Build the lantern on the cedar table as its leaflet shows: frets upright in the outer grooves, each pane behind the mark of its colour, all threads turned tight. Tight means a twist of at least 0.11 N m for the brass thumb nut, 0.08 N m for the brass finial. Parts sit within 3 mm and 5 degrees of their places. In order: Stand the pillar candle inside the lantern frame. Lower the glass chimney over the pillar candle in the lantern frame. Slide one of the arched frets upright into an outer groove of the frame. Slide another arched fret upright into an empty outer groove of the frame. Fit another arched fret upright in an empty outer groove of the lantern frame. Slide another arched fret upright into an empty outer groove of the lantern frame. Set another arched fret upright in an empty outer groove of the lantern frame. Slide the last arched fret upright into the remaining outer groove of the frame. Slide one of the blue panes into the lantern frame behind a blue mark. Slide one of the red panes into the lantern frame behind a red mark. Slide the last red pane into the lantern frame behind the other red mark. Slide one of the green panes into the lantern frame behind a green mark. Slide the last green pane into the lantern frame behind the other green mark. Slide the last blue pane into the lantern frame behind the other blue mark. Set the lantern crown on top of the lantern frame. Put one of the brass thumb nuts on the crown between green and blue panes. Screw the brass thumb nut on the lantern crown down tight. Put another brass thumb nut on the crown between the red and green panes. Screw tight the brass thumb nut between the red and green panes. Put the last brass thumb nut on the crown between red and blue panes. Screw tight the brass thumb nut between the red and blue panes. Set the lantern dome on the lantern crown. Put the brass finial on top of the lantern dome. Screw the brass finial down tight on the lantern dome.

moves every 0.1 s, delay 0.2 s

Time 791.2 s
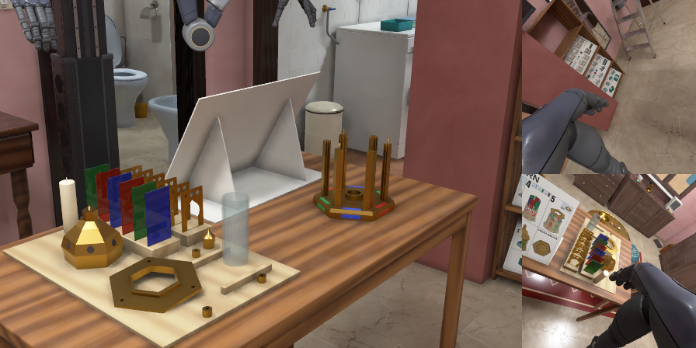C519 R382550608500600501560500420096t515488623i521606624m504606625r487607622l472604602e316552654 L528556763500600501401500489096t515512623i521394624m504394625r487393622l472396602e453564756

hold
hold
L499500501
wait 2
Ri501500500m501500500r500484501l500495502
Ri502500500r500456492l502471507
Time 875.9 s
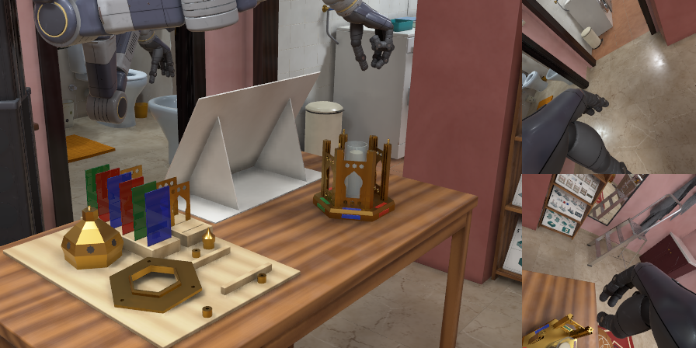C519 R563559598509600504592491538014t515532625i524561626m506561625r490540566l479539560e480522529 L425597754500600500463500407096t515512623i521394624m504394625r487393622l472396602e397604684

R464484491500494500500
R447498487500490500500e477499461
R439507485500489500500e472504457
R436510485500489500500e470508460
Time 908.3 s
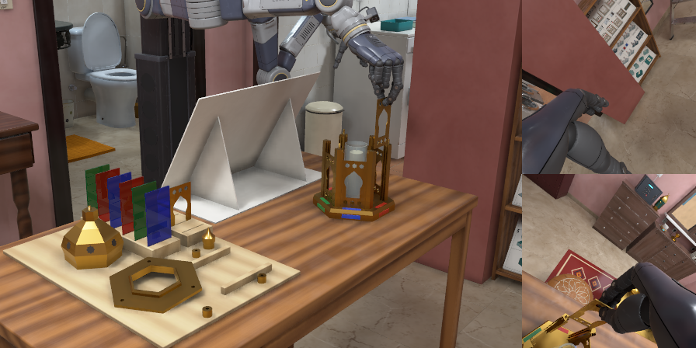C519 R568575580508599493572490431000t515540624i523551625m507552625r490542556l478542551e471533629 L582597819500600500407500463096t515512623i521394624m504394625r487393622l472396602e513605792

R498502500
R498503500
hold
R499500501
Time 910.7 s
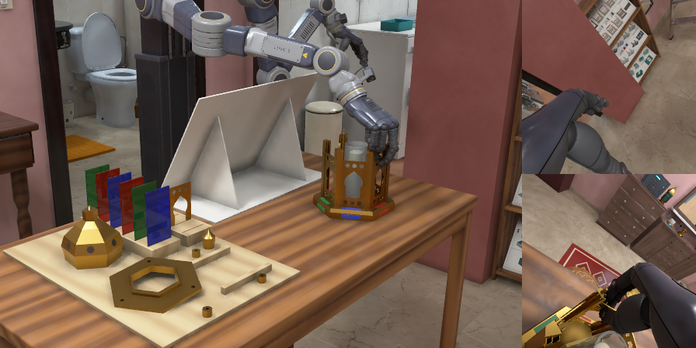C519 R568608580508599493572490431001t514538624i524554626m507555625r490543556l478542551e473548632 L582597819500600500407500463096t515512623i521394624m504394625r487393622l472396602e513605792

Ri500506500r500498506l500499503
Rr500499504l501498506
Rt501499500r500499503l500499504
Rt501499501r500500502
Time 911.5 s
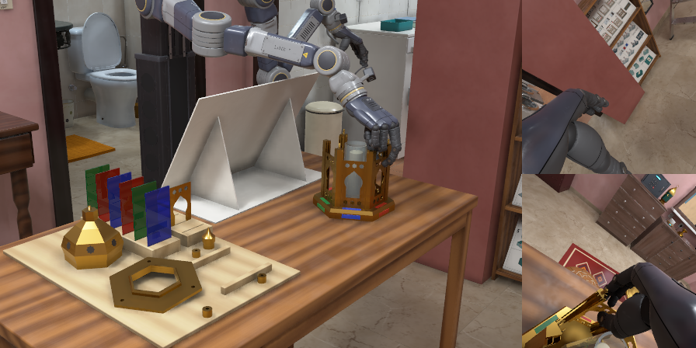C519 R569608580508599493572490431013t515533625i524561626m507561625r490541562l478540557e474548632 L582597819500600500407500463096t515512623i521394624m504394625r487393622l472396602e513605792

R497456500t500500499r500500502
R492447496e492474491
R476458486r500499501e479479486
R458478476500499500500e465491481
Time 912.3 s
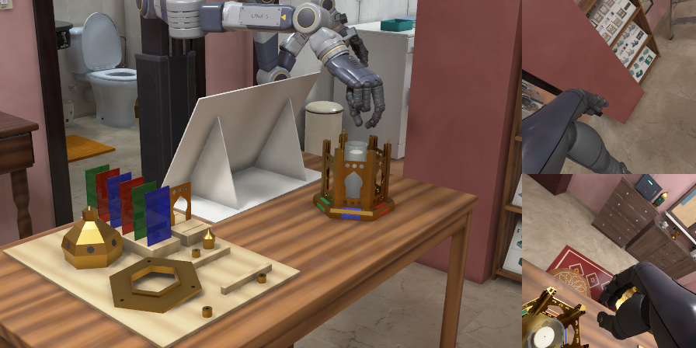C519 R551585568508599493572489432013t515532624i524561626m507561625r490540566l478540560e453539621 L582597819500600500407500463096t515512623i521394624m504394625r487393622l472396602e513605792

R442505477e457507495
R440505480e457508498
R438505484500499500500e456510501
R438506487e456511505
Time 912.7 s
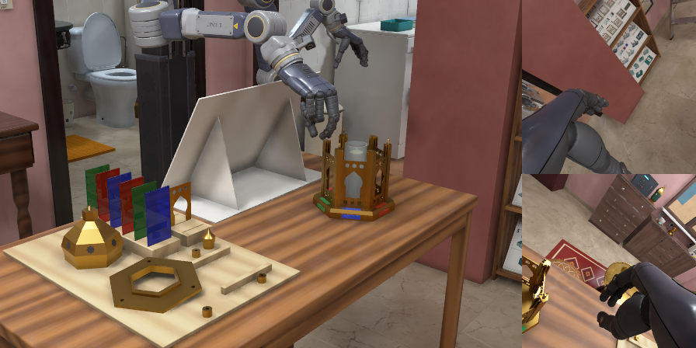C519 R526587557508599493573489432013t515532624i524561626m507561625r490540566l478540560e433543619 L582597819500600500407500463096t515512623i521394624m504394625r487393622l472396602e513605792

R437506490e456509508
R437505493
R437505495501499501500
R438506495
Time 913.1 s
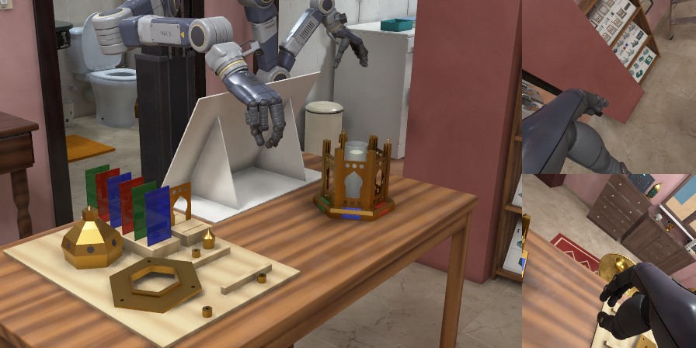C519 R499590551509599492573488433013t515532624i524561626m507561625r490540566l478540560e413547623 L582597819500600500407500463096t515512623i521394624m504394625r487393622l472396602e513605792

R438508494500499500500
R442512495e473510516
R460528497e485514512
R480543499e498521509
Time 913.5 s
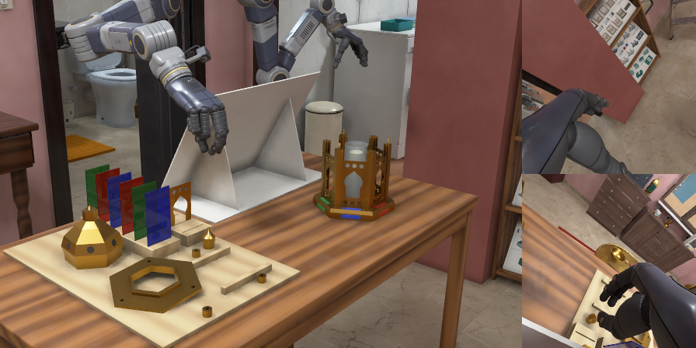C519 R472593548509599493574489434013t515532624i524561626m507561625r490540566l478540560e399552630 L582597819500600500407500463096t515512623i521394624m504394625r487393622l472396602e513604792

R494541500
R499528500
R500513501
hold
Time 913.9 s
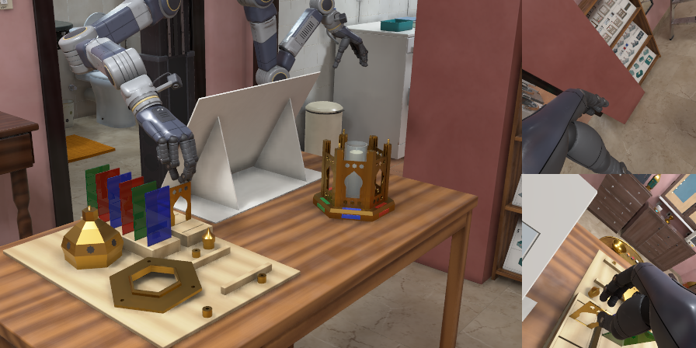C519 R464609547509599493574489434013t515532624i524561626m507561625r490540566l478540560e399561633 L582597819500600500407500463096t515512623i521394624m504394625r487393622l472396602e513604791

hold
hold
hold
hold
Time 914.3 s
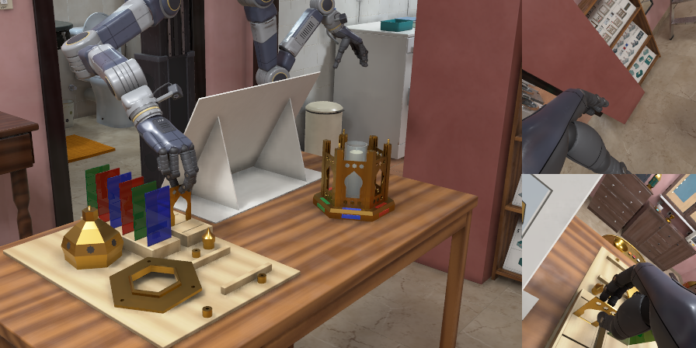C519 R464611547508599493574489434013t515532624i524561626m507561625r490540566l478540560e399561633 L582597819500600500407500463096t515512623i521394624m504394625r487393622l472396602e513604791

hold
R501499502
hold
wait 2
Rt500504500i500494500m500495500
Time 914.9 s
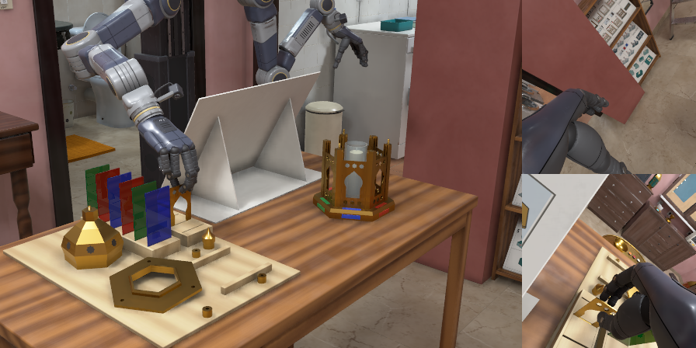C519 R464611548508599493574489434013t515532624i524561626m507561625r490540566l478540560e399561633 L582597819500600500407500463096t515512623i521394624m504394625r487393622l472396602e513604791

hold
Ri500494500m500495500
Rt500503501i500494500m500495500
Rt500503501i500495500m500495500
Rt500504500m500495500
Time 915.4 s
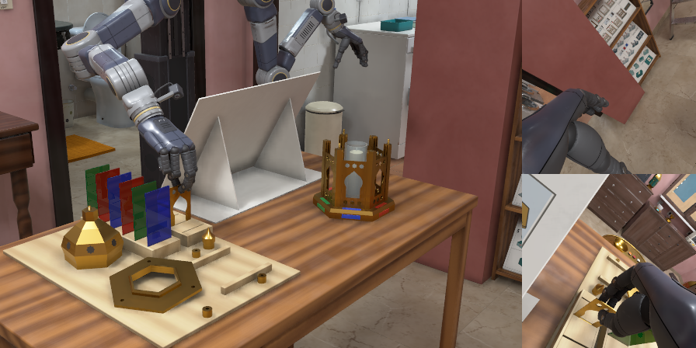C519 R464611548508599493574489434004t515536624i524555626m507556625r490540566l478540560e400561633 L582597819500600500407500463096t515512623i521394624m504394625r487393622l472396602e513604791

R500494501t500506500
R500486501t500508497i499495498m499498498l501500499
R499472501t501514495i498492497m499495497r500500497l501500498
R499455501t502518492i497490496m499492495l501500497e493477494
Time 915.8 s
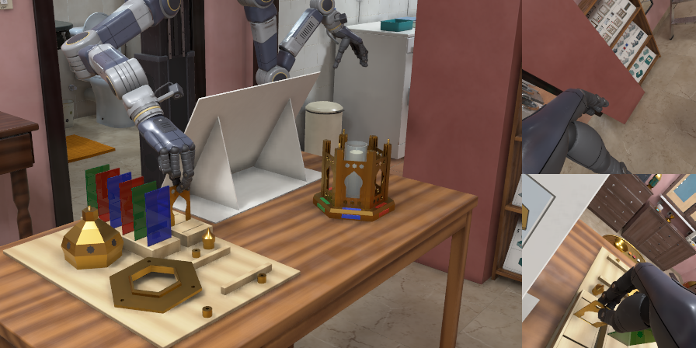C519 R464610548508599493574489434000t515538625i524552626m507552626r490540566l478540560e399560633 L582597819500600500407500463096t515512623i521394624m504394625r487393622l472396602e513604791

R501443502r500500497e493470493
R504439504i497490496m499491495r500500497l500500498e496467492
R515446511m499491496r500500497l500500498
R531458521r500500497l500500498
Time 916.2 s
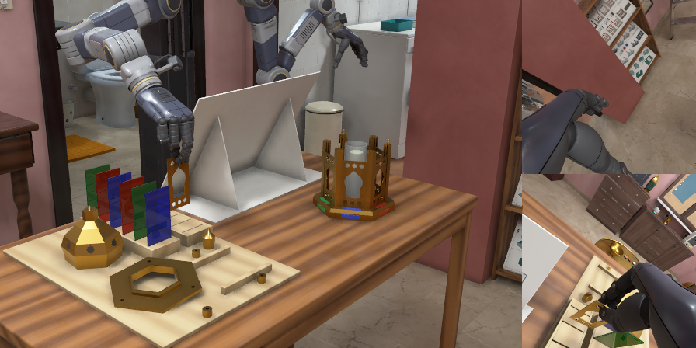C519 R465590548508599493574489434000t515540624i523551626m506552625r490540562l479540557e396549630 L582597819500600500407500463096t515512623i521394624m504394625r487393622l472396602e513605792

R544472529
R550483534m499492496r500501497l500501498e511486492
R552490536e514485491
R551491535
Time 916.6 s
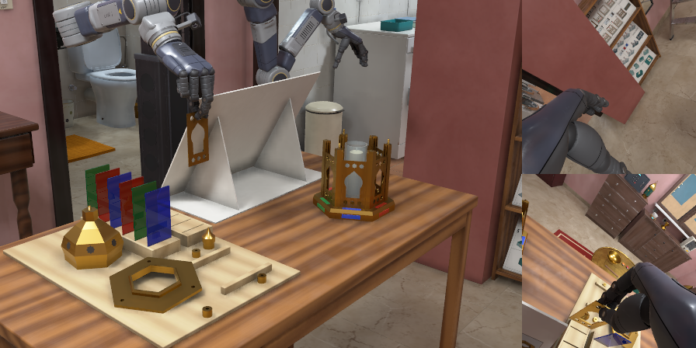C519 R479574557508599493574489434000t515539624i523550626m506551625r491540559l479540554e399541627 L582597819500600500407500462096t515512623i521394624m504394625r487393622l472396602e513605792

R551491535501500500500r499501499l500501498
R552492536e529486488
R552492535500499500500
R551492535r500501499
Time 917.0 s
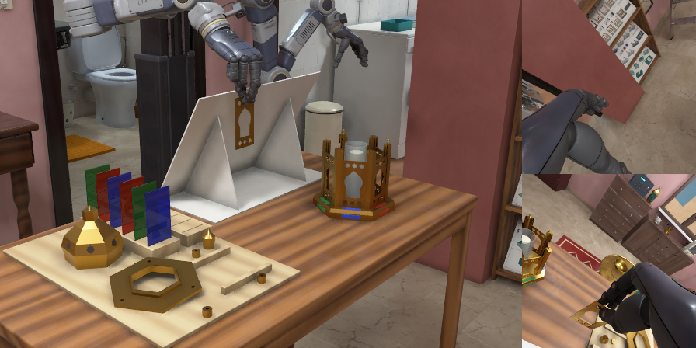C519 R502571572508599494574490434000t515539624i523550626m505551625r490541557l478541552e409535623 L582597819500600500407500463096t515512623i521394624m504394625r487393622l472396602e513605792

R551493536500500500500e542490491
R552494536e546488493
R551493535500500500500e548488496 Le500500500
R549495534e548490500
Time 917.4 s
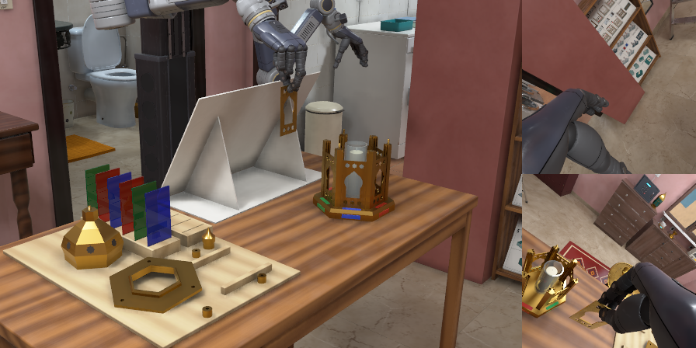C519 R525568587507600494575490434000t515539624i523550626m505551625r490542556l478542551e426530619 L582596819500600500407500463096t515512623i521394624m504394625r487393622l472396602e512604791

R539501528
R523509517
R508513507
R501508502
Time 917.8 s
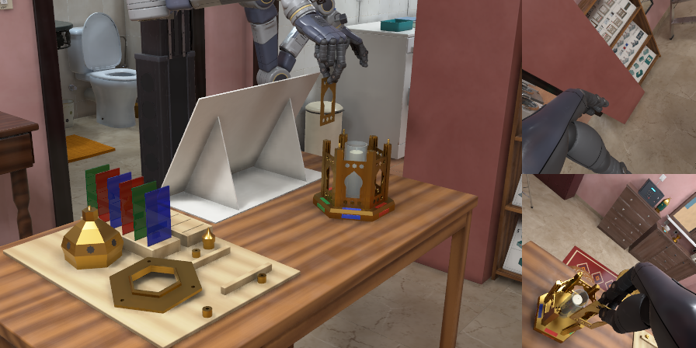C519 R544568600507600494575491434000t515539624i523550626m505551625r490542556l478542551e442529619 L582597819500600500407500462096t515512623i521394624m504394625r487393622l472396602e513605792

hold
hold
hold
hold
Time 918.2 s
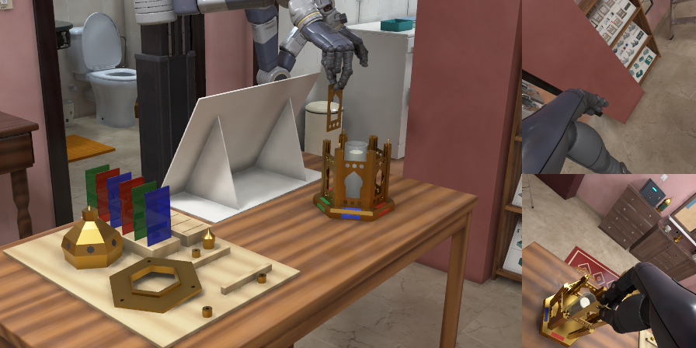C519 R545571601507600494575491434000t515539624i523550626m505551625r490542556l478542551e443530619 L582597819500600500407500463096t515512623i521394624m504394625r487393622l472396602e513605792

hold
R497499500
hold
hold
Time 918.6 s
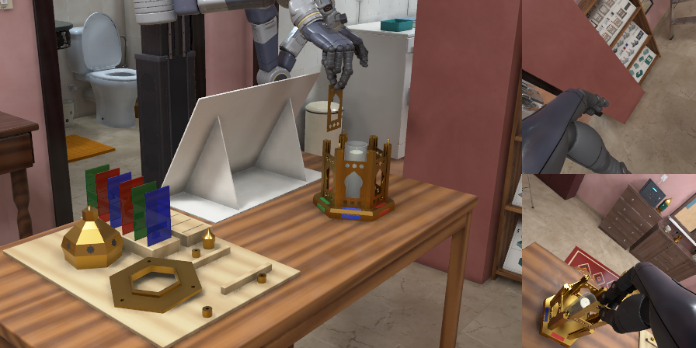C519 R545571601507600494575490434000t515539624i523550626m505551625r490542556l478542551e443530619 L582597819500600500407500463096t515512623i521394624m504394625r487393622l472396602e513605792

hold
R501503500500501500500
R502507499500503500500
R501507500
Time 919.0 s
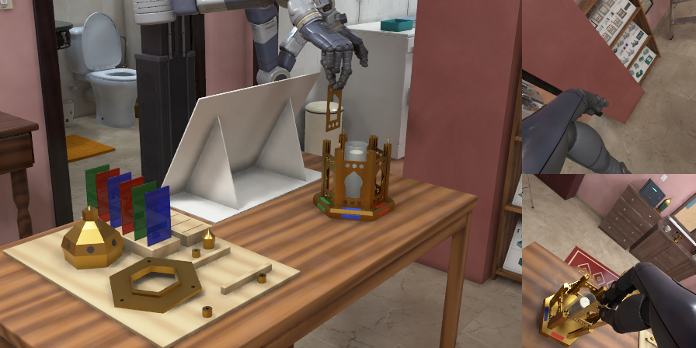C519 R545572601507600494574490434000t515539624i523550626m505551625r490542556l478542551e443530619 L582597819500600500407500463096t515512623i521394624m504394625r487393622l472396602e513605792

R499505500499501500500
hold
R499500500
hold
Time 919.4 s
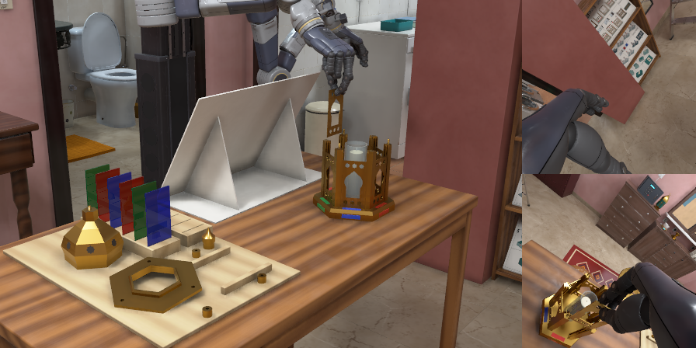C519 R546574600507600493573490432000t515539624i523550626m505551625r490542556l478542551e444531619 L582597819500600500407500463096t515512623i521394624m504394625r487393622l472396602e513605792

hold
R499500501
R498501501
hold
R499501500
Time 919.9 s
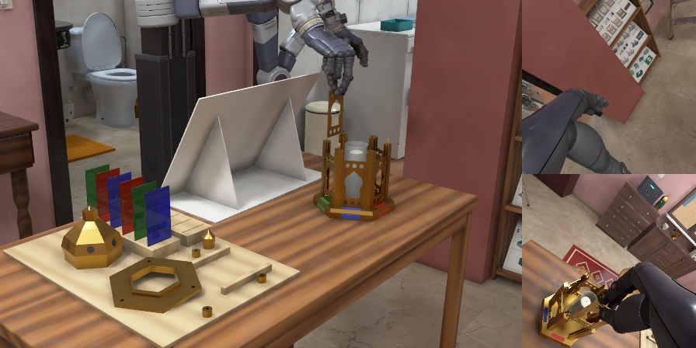C519 R546574600507600493573490432000t515539624i523550626m505551625r490542556l478542551e444532619 L582597819500600500407500463096t515512623i521394624m504394625r487393622l472396602e513605792

R499502500
R499503501
hold
hold
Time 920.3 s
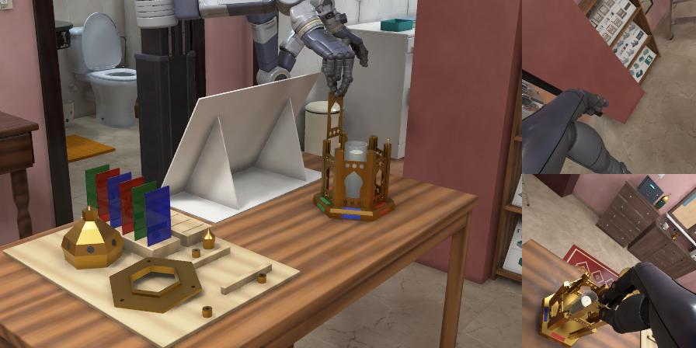C519 R546575600507600493573490432000t515539624i523550626m505551625r490542556l478542551e443532619 L582597819500600500407500463096t515512623i521394624m504394625r487393622l472396602e513605792

hold
R499513501e501503499
R499528500
R499539500
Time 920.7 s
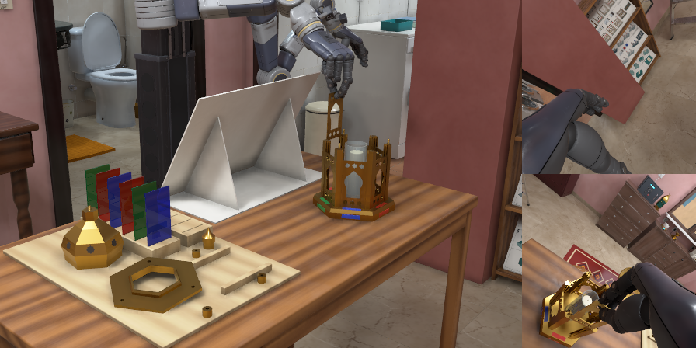C519 R546578601507600493573490432000t515539624i523550626m505551625r490542556l478542551e443533619 L582597819500600500407500463096t515512623i521394624m504394625r487393622l472396602e513605792

R499545500t501517494m500491495r500501499
R499547501e502523503
R498544501e503519503
R498533501
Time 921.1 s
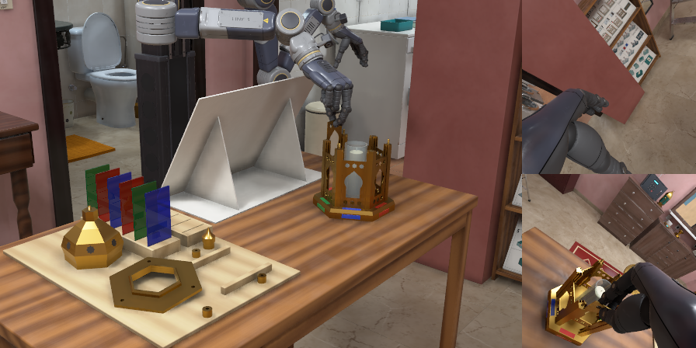C519 R546597600507600493573490432000t514539624i523550625m506551625r490543556l478542551e444543620 L582597819500600500407500463096t515512623i521394624m504394625r487393622l472396602e513605792

R499521501
R499509501
hold
hold
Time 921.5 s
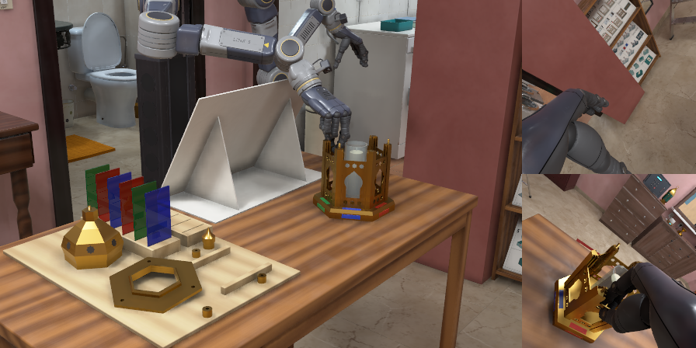C519 R546608600507600493573490432000t514539624i523550626m506551625r490543556l478542551e444548621 L582597819500600500407500463096t515512623i521394624m504394625r487393622l472396602e513605792

Rt501513495i498493497m500494496
Rt500505499i499498499m500498499
Rt500499500i500501500m500501500
Rt500498500i500502500m500502500
Rt500497500i500503500m500503500
Rt500496500i500504500m500504500
Rt500494500i500509500m500509500r500500503l500499501
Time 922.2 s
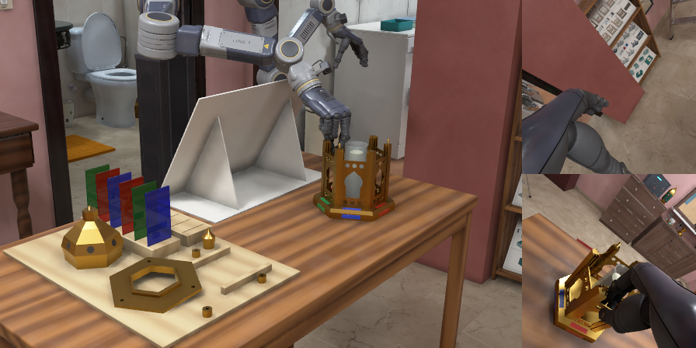C519 R546607601507600493573490432001t514537625i524552626m506553625r490543556l478542551e444548621 L582597819500600500407500463096t515512623i521394624m504394625r487393622l472396602e513605792

Rt501497500m500507500r500499503l501498505
Ri500505500m500506500r500498507l500499504
Rm500503500r500499503l500499503
Rr500500502l500500502
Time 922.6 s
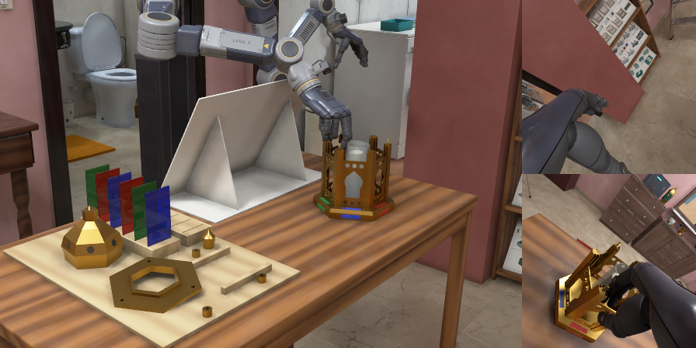C519 R546607601507600493573490432013t515532625i523561626m506561625r490542559l479540554e444548621 L582597819500600500407500463096t515512623i521394624m504394625r487393622l472396602e513605792

R499499501r500500502
R498496501l501500502
R497485502m500499501
R497471501m500499500r500500502l500500502
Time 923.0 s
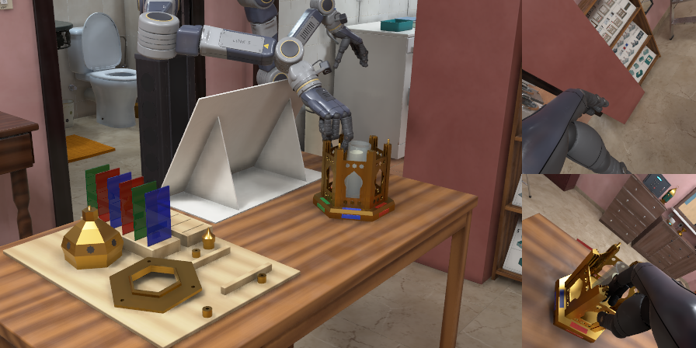C519 R546607601507600493573490432014t515533625i523561626m506563625r490541562l478540557e444548621 L582597819500600500407500463096t515512623i521394624m504394625r487393622l472396602e513605792

R496455499e497475496
R490446496m500499500r500500502e493471496
R473454488l501500501e475477496 Le500499499
R455469478r500499501e458487498
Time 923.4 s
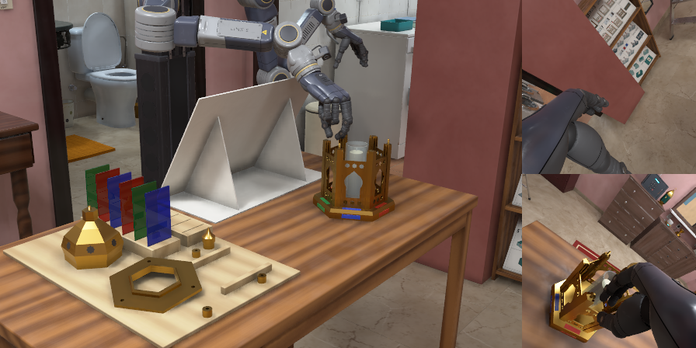C519 R544592600507599493573490432014t515533625i523561626m506562625r490541565l478540559e441539619 L582597819500600500407500463096t515512623i521394624m504394625r487393622l472396602e513604791

R446478472e451492501 Le502502501
R444481471e450494505
R444483472e453496508
R445482472e455496511
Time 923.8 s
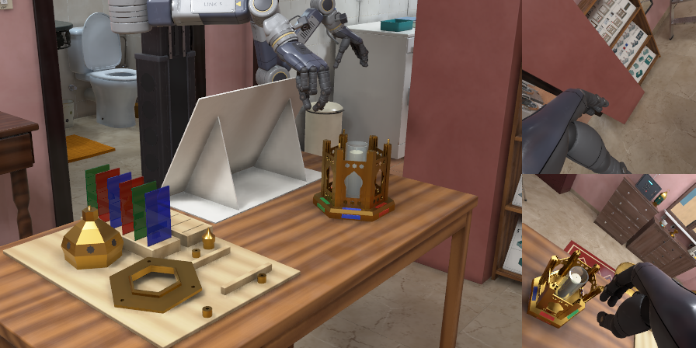C519 R525579591507599493573490432013t515533625i523561626m506561626r490540566l479540559e421534620 L582597819500600500407500463096t515512623i521394624m504394625r487393622l472396602e513604791

R445483473e459499513
R444483472e464500514
R444484472500499500500e467501515
R444484472e471501515
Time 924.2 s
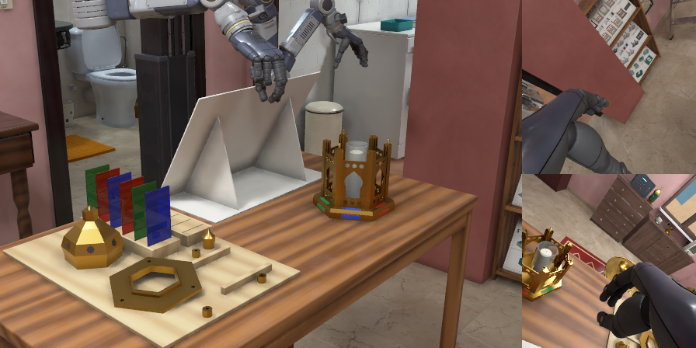C519 R501572578507599493573490432013t515533625i523561626m506561626r490540566l479540559e402533625 L582597819500600500407500463096t515512623i521394624m504394625r487393622l472396602e513605791

R444483472e476501514
R445483472e481501512
R445485472e486500509
R444485472e490500507
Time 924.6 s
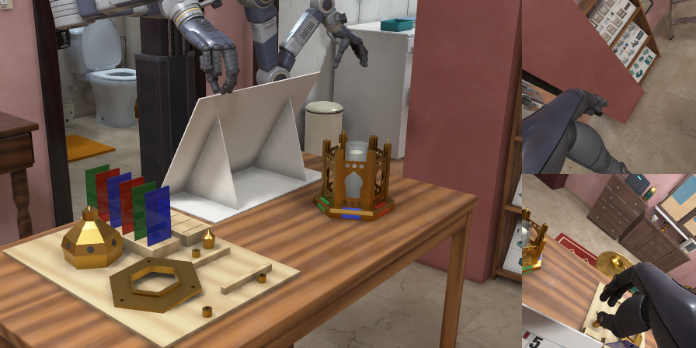C519 R477565566508599493573489433013t515533625i523561626m506561626r490540566l479540559e391534632 L582596819500600500407500463096t515512623i521394624m504394625r487393622l472396602e513605791

R444484472e494497504
R445486473500499500500e498496501
R446497473e501499499
R451512476
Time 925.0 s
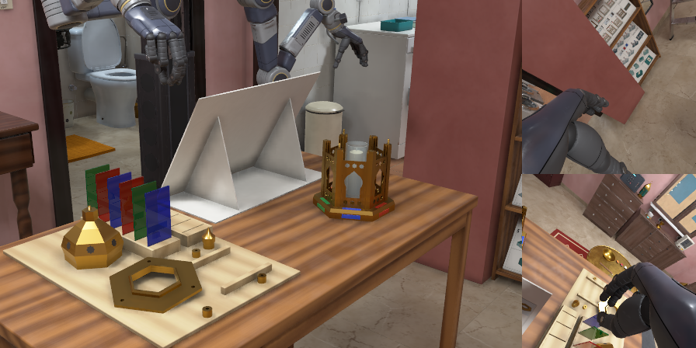C519 R453558553508599493574489433013t515533625i523561626m506561626r490540566l479540559e388533634 L582596819500600500407500463096t515512623i521394624m504394625r487393622l472396602e513604791

R467535484
R484554493
R495562499e498532506
R499562501e500532507
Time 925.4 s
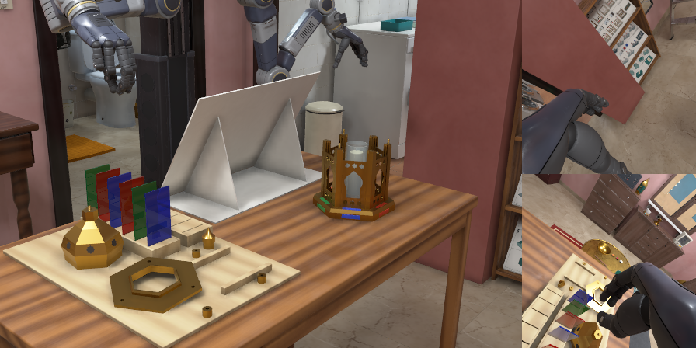C519 R436568544509599493574489434013t515533625i523561626m506561626r490540566l479540559e389541634 L582597819500600500407500463096t515512623i521394624m504394625r487393622l472396602e513605791

R500561502e503531506
R500557502e506529505
R500544502e506522503
R500529502
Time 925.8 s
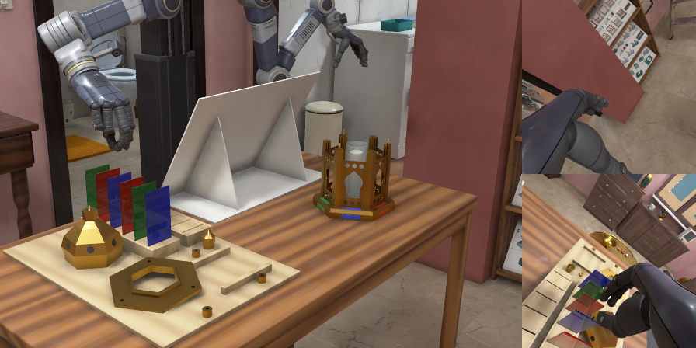C519 R435596544508599493574489434013t515533625i523561626m506561626r490540566l479540559e390554637 L582597819500600500407500463096t515512623i521394624m504394625r487393622l472396602e513605791

R499513501
hold
hold
hold
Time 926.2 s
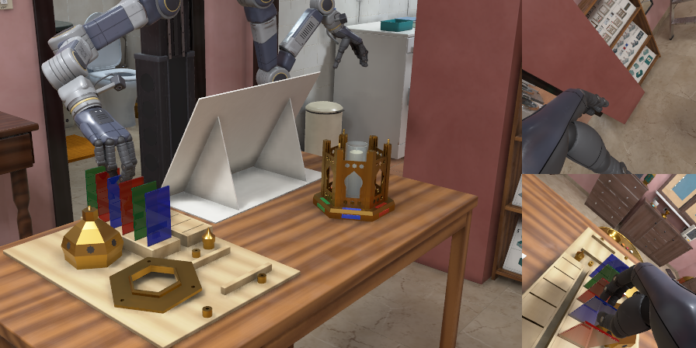C519 R435607544508599493574489434013t515533625i523561626m506561626r490540566l479540559e391558637 L582597819500600500407500463096t515512623i521394624m504394625r487393622l472396602e513605791

hold
hold
R501499502
hold
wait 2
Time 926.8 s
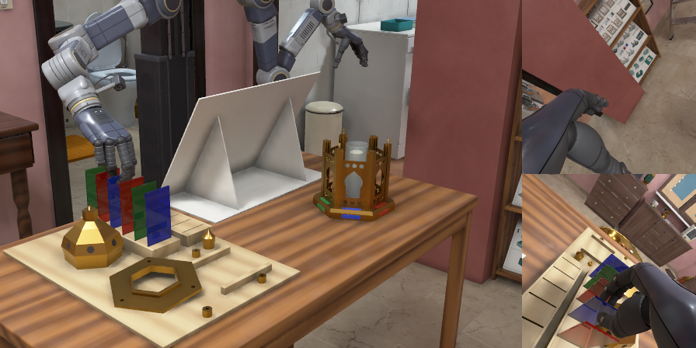C519 R435606544508599493574489434013t515533625i523561626m506561626r490540566l479540559e391558637 L582597819500600500407500463096t515512623i521394624m504394625r487393622l472396602e513605792

Rt500506500i500494500m500494500
hold
Rt500506500i500494500m500494500
Rt500506499i500493499m500494499
R500493501t500502499i500498499m500498499
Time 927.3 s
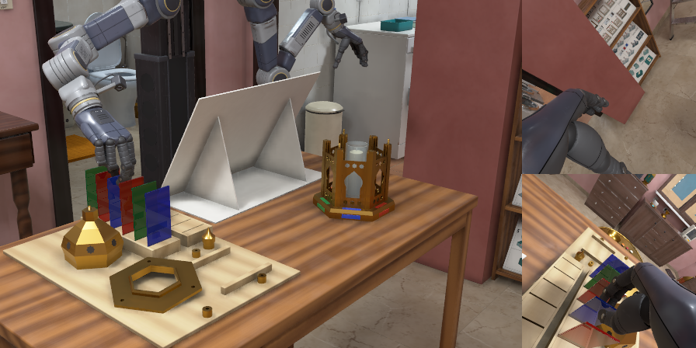C519 R435607544508599493574489434002t515538625i524556626m506556626r490540566l479540559e391558637 L582597819500600500407500463096t515512623i521394624m504394625r487393622l472396602e513605792

R500485501t501508497i499496498m500496498r500500499l500500499
R499469501t501515494i498494497m499494496r500500497l500500497
R499452501t502518493i498492497m499493496e493475496
R500439501m499493496r500500497e493467495
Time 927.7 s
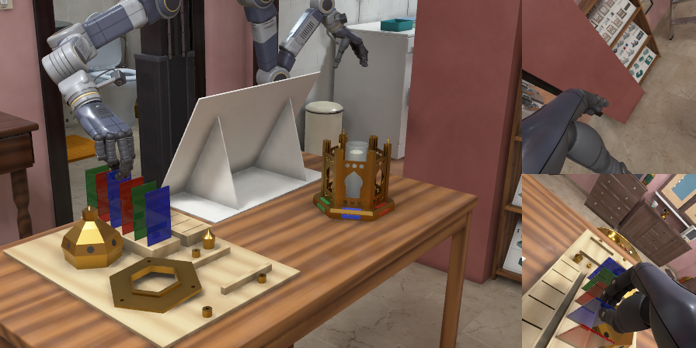C519 R435600544508599493574489434000t515540624i523554625m507554625r490540565l479540558e390556637 L582597819500600500407500463096t515512623i521394624m504394625r487393622l472396602e513605791

R501434502t502516494r500500497l501500498
R508435504500502500500l501501498
R521441507500506500500r500500497l500501498e500468495
R537456511500512500500r500500497l500500498e500471497
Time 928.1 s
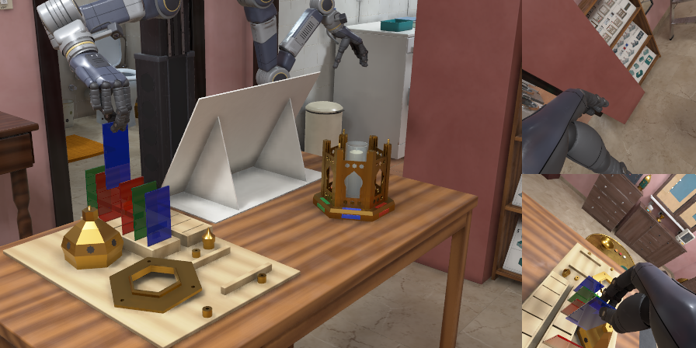C519 R436573544508599493573489433000t515540624i523554625m506554625r491540561l479540555e388542635 L582597819500600500407500463096t515512623i521394624m504394625r487393622l472396602e513605791

R552475516500517500500e503477496
R561489519500519500500r500501498l500500498e509479494
R564496519500520499500e520477487
R565498519500521499500
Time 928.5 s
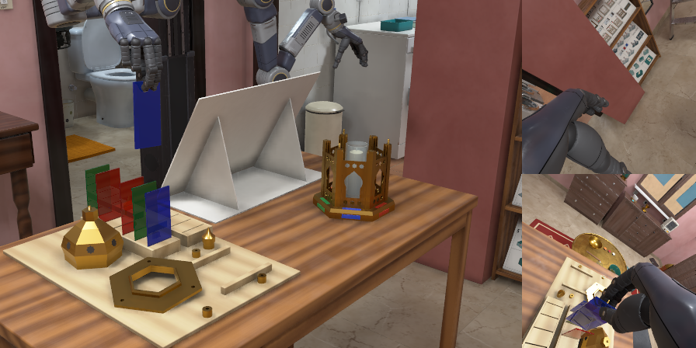C519 R457561550505599491556490418000t515541624i523554625m506554625r491540558l479540553e389530633 L582597819500600500407500462096t515512623i521394624m504394625r487393622l472396602e513605792

R564497519499521499500r499501499l500501499
R563498521499521500500
R563498522500520500500
R562498524500518499500r500501499l500501499e561497483
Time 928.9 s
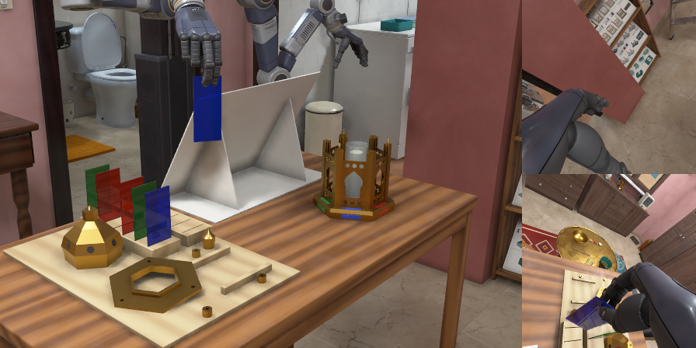C519 R485560558502599489529489405000t515541624i523554625m506554625r490541557l478541552e406522625 L582597819500600500407500463096t515512623i521394624m504394625r487393622l472396602e513605792

R560499527500516499500e564499488
R558500530500514500500e565496495
R557499533500513500500e566495502
R556498536500511500500e565496508
